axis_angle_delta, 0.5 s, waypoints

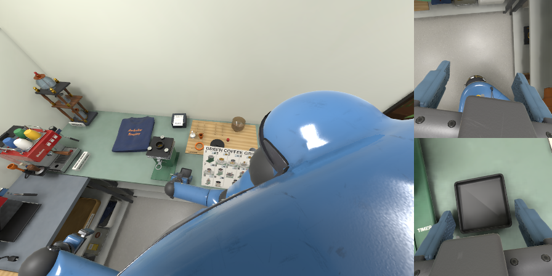R 439 -121 821, 37 -45 -81, -77 -64 0, 90. L 376 387 1032, 29 18 -94, 50 -86 -1, 94. Base. Head -38 55. Camera 87 -44 1741, 45 -35 -82, -62 -79 0

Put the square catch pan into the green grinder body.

right position: 0.0 0.1 0.5; rotation: 0.99 -0.15 0.06 0.1; gripper: 7.1
base: 0.0 0.0 0.0
